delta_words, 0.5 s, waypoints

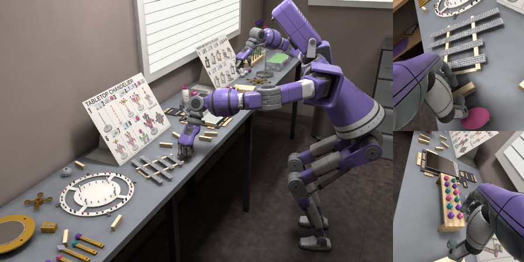R 250 673 2095, 0 100 0, -84 0 -54, 39, tips 15 10 116, 15 84 117, 6 43 74, -10 40 66. L -67 813 1412, 2 98 17, 46 -16 87, 11, tips 18 -29 106, 18 -65 107, 6 -44 74, -10 -40 66. Base. Camera 827, -1 45 89, 100 3 0

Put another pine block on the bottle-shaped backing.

R right 0t500500500i500500499m500500500r500500500 L down 3 tipaway 0 close 7t500495500i500505500m500500500r500500499 B500500500
